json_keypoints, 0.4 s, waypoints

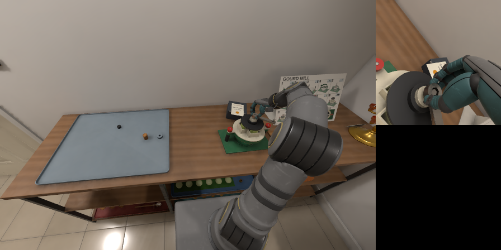R 480 -229 202, -1 3 -100, 98 18 -1, 17, tips 14 24 104, 20 53 104, 6 55 105. Base. Head -6 47. Camera 19 150 662, 68 -7 -73, -10 -99 0
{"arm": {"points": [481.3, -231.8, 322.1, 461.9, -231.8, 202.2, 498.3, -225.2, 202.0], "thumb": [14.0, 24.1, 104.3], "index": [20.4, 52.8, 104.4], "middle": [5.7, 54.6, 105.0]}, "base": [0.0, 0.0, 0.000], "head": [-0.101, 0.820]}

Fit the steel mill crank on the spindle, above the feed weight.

{"arm": {"points": [481.9, -232.2, 310.2, 469.5, -231.0, 190.4, 491.5, -226.9, 190.2], "thumb": [13.0, 45.1, 97.3], "index": [18.8, 45.5, 102.1], "middle": [5.1, 43.4, 100.0]}, "base": [0.0, -0.3, 0.000], "head": [-0.103, 0.820]}
